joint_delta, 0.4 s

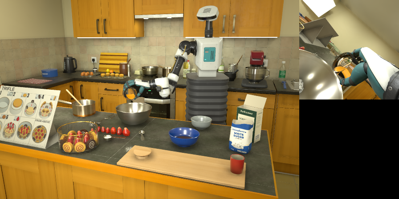R joints 24 21 75 -61 -82 70, 477 -565 176, -5 -72 -69, 17 -69 70, 76, tips 15 1 125, 21 91 126, 4 93 126, -13 91 122, -27 89 109. Torso joints 446. Base. Camera 2084 -346 557, -97 -6 -25, -6 100 -1

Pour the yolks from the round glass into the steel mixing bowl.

R530476413418519420485t501531498i499484500m500491500r500496500l500500500
